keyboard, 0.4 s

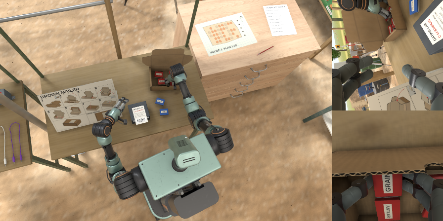R 139 1577 738, -1 99 10, -100 0 -8, 38, tips 0 -28 145, 12 27 146, -12 27 146. L -159 1350 493, 39 49 78, -28 87 -41, 44, tips 0 31 145, 12 -30 147, -12 -30 146. Base. Camera 1601, 6 95 32, 100 -6 0

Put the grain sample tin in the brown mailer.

R> z8 thumb 0 -18 5 index 0 16 3 middle 0 16 3
